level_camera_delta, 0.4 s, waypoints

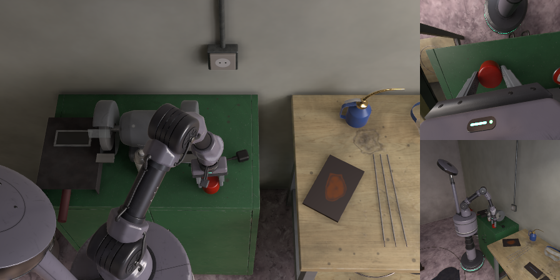R -66 1728 758, 0 100 0, -100 0 -8, 60. Camera 1763, -3 88 47, 100 4 0

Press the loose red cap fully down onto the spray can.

R500481500500500500498
